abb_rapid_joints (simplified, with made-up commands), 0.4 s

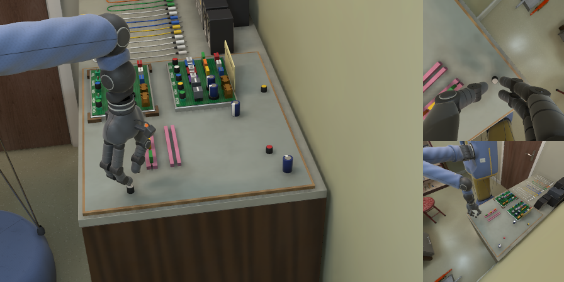R joints 119 58 -127 116 -73 8 -89, 658 -404 72, 0 0 -100, -59 -81 0, 21, tips 0 -22 177, 15 21 178, -15 21 178. Torso joints 607. Base. Camera 878 -1714 1112, -1 81 -59, 100 0 -3
MoveAbsJ [119.0,57.6,-126.7,116.4,-73.2,8.4,-88.9], v10, fine, tool0;
g_MoveTo 20.9;
Set_thumb [0.0,-22.2,176.8];
Set_index [15.2,21.1,178.0];
Set_middle [-15.2,21.2,178.2];
Set_torso [607.1];
Set_base [0.0,0.0,0.0];

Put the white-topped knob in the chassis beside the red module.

MoveAbsJ [116.1,57.5,-127.0,115.8,-71.3,6.0,-89.2], v100, fine, tool0;
Set_index [15.2,21.4,178.0];
Set_middle [-15.2,21.9,178.2];
